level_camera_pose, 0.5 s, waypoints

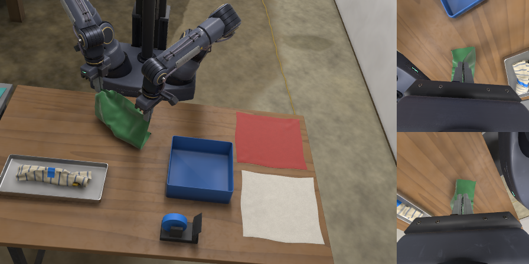R -247 1100 1218, 7 100 -5, 55 0 83, 3. L -51 1099 1086, -8 100 5, -56 0 -83, 2. Base. Camera 1248, 9 73 68, 99 -12 0
R438775554507600495555500583003 L487775522492600505444500417002 B500500500

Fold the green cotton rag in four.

R438755554508599494553500585001 L490755521491599506446500416000
